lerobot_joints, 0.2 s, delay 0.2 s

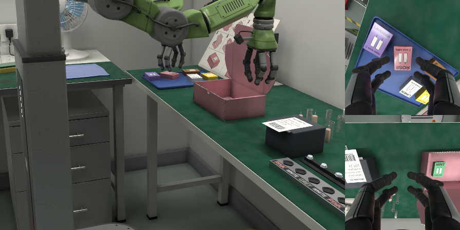R joints 2 -12 64 61 60 -147 -33, 496 -209 912, 0 0 -100, -2 100 0, 21, tips 19 -19 147, 18 18 146, -18 18 147, -18 -18 146. L joints 31 -3 55 42 38 -115 -143, 471 429 808, 0 0 -100, 86 50 0, 54, tips 19 35 147, 18 -35 146, -18 -35 146, -18 35 147. Torso joints 735. Base. Camera -285 -1436 1281, 36 88 -32, 93 -37 2
{"right_j1.pos": 1.7, "right_j2.pos": -12.3, "right_j3.pos": 64.1, "right_j4.pos": 60.5, "right_j5.pos": 59.5, "right_j6.pos": -147.0, "right_j7.pos": -33.3, "right_grip.pos": 17, "right_thumb_x.pos": 18.6, "right_thumb_y.pos": -18.7, "right_thumb_z.pos": 146.8, "right_index_x.pos": 18.4, "right_index_y.pos": 18.3, "right_index_z.pos": 146.4, "right_middle_x.pos": -18.4, "right_middle_y.pos": 18.4, "right_middle_z.pos": 146.5, "right_ring_x.pos": -18.4, "right_ring_y.pos": -18.5, "right_ring_z.pos": 146.2, "left_j1.pos": 30.7, "left_j2.pos": -2.9, "left_j3.pos": 54.7, "left_j4.pos": 41.8, "left_j5.pos": 38.0, "left_j6.pos": -114.5, "left_j7.pos": -142.5, "left_grip.pos": 43, "left_thumb_x.pos": 18.5, "left_thumb_y.pos": 35.2, "left_thumb_z.pos": 146.9, "left_index_x.pos": 18.4, "left_index_y.pos": -35.1, "left_index_z.pos": 146.5, "left_middle_x.pos": -18.4, "left_middle_y.pos": -34.7, "left_middle_z.pos": 146.4, "left_ring_x.pos": -18.4, "left_ring_y.pos": 35.2, "left_ring_z.pos": 146.6, "t1.pos": 735.0, "forward.pos": 0.0, "left.pos": 0.0, "turn_left.pos": 0.0}

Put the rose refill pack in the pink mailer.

{"right_j1.pos": 1.8, "right_j2.pos": -12.3, "right_j3.pos": 64.2, "right_j4.pos": 60.6, "right_j5.pos": 59.6, "right_j6.pos": -147.1, "right_j7.pos": -33.3, "right_grip.pos": 17, "right_thumb_x.pos": 18.6, "right_thumb_y.pos": -18.2, "right_thumb_z.pos": 147.0, "right_index_x.pos": 18.4, "right_index_y.pos": 18.6, "right_index_z.pos": 146.5, "right_middle_x.pos": -18.4, "right_middle_y.pos": 18.7, "right_middle_z.pos": 146.6, "right_ring_x.pos": -18.4, "right_ring_y.pos": -18.8, "right_ring_z.pos": 146.3, "left_j1.pos": 30.6, "left_j2.pos": -0.8, "left_j3.pos": 49.1, "left_j4.pos": 40.8, "left_j5.pos": 34.6, "left_j6.pos": -108.0, "left_j7.pos": -145.8, "left_grip.pos": 43, "left_thumb_x.pos": 18.5, "left_thumb_y.pos": 35.0, "left_thumb_z.pos": 146.8, "left_index_x.pos": 18.4, "left_index_y.pos": -35.6, "left_index_z.pos": 146.7, "left_middle_x.pos": -18.4, "left_middle_y.pos": -34.8, "left_middle_z.pos": 146.3, "left_ring_x.pos": -18.4, "left_ring_y.pos": 35.9, "left_ring_z.pos": 146.9, "t1.pos": 735.0, "forward.pos": 0.0, "left.pos": 0.0, "turn_left.pos": 0.0}
